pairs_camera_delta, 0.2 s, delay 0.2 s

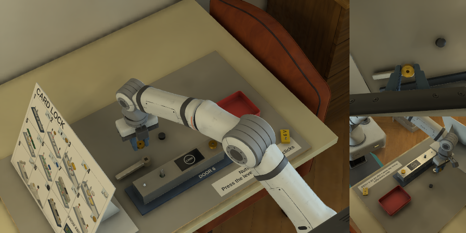R -101 81 1712, 4 62 79, 90 -37 24, 25. Camera 2261, -3 -61 -79

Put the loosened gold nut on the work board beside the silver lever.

position x=-1 y=+11 z=+46 rotation rx=+1.4 ry=+18.4 rz=+23.4 grip=-10
